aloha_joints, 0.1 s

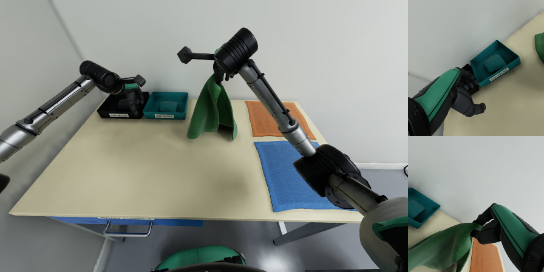R joints 53 22 -35 112 3 -94 44, 593 -131 1096, 40 -7 -91, 90 -16 41, 0, tips 14 38 125, 22 52 126, 6 51 126, -13 48 122, -27 49 109. L joints 68 36 -56 78 47 -64 27, 668 188 955, 6 0 -100, -99 14 -6, 50, tips 15 -14 125, 21 -79 125, 4 -79 125, -12 -80 121, -27 -82 110. Torso joints 275. Base. Head -8 42. Camera 123 -12 1329, 67 -10 -73, -14 -99 1
[1.185, 0.625, -0.977, 1.359, 0.812, -1.121, 0.470, 0.52, 0.015, -0.014, 0.125, 0.021, -0.079, 0.125, 0.004, -0.079, 0.125, -0.012, -0.080, 0.121, -0.027, -0.082, 0.110, 0.922, 0.386, -0.602, 1.954, 0.050, -1.637, 0.761, 0.00, 0.014, 0.038, 0.125, 0.022, 0.052, 0.126, 0.006, 0.051, 0.126, -0.013, 0.048, 0.122, -0.027, 0.049, 0.109, 0.275, 0.000, 0.000, 0.000, -0.138, 0.732]

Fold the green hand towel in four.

[1.186, 0.626, -0.977, 1.361, 0.812, -1.121, 0.470, 0.53, 0.015, -0.014, 0.125, 0.021, -0.079, 0.125, 0.004, -0.079, 0.125, -0.012, -0.080, 0.121, -0.027, -0.082, 0.110, 0.934, 0.410, -0.605, 2.040, 0.005, -1.620, 0.755, 0.00, 0.021, 0.080, 0.100, 0.018, 0.025, 0.112, 0.005, 0.038, 0.118, -0.013, 0.047, 0.122, -0.027, 0.048, 0.109, 0.275, 0.000, 0.000, 0.000, -0.138, 0.732]
